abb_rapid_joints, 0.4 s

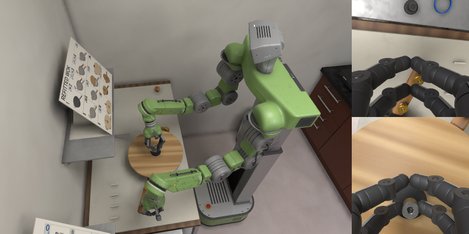R joints -14 -3 81 35 81 -143 65, 503 12 178, -10 38 -92, 97 26 1, 0, tips 18 -9 144, 18 7 143, -18 14 146, -18 -15 146. L joints 18 4 77 39 60 -145 -133, 562 345 205, 15 1 -99, 98 10 15, 0, tips 18 6 146, 18 -7 146, -18 -6 146, -18 7 146. Torso joints 727. Base. Camera 539 723 1327, -12 -62 -78, -99 16 2
T_ROB_R: MoveAbsJ [-14.3,-3.0,81.1,34.6,81.4,-143.4,65.1], vmax, fine, tool0;
T_ROB_R: g_MoveTo 0.0;
T_ROB_R: Set_thumb [18.4,-8.5,143.6];
T_ROB_R: Set_index [18.4,6.8,143.1];
T_ROB_R: Set_middle [-18.4,14.4,145.9];
T_ROB_R: Set_ring [-18.4,-15.4,145.6];
T_ROB_L: MoveAbsJ [18.0,3.6,77.4,39.0,60.2,-145.5,-133.5], vmax, fine, tool0;
T_ROB_L: g_MoveTo 0.0;
T_ROB_L: Set_thumb [18.1,6.4,145.9];
T_ROB_L: Set_index [18.4,-6.6,146.2];
T_ROB_L: Set_middle [-18.4,-6.0,146.0];
T_ROB_L: Set_ring [-18.4,7.0,146.0];
Set_torso [726.8];
Set_base [0.0,0.0,0.0];

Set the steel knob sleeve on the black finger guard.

T_ROB_R: MoveAbsJ [-14.3,-3.2,80.0,35.4,80.5,-142.3,64.0], vmax, fine, tool0;
T_ROB_R: g_MoveTo 7.8;
T_ROB_R: Set_thumb [18.4,-12.6,145.1];
T_ROB_R: Set_index [18.4,12.6,145.1];
T_ROB_R: Set_middle [-18.4,11.4,144.9];
T_ROB_R: Set_ring [-18.4,-12.1,144.6];
T_ROB_L: Set_thumb [18.1,3.5,144.8];
T_ROB_L: Set_index [18.4,-3.2,144.4];
T_ROB_L: Set_middle [-18.4,-3.0,144.1];
T_ROB_L: Set_ring [-18.4,4.0,144.1];
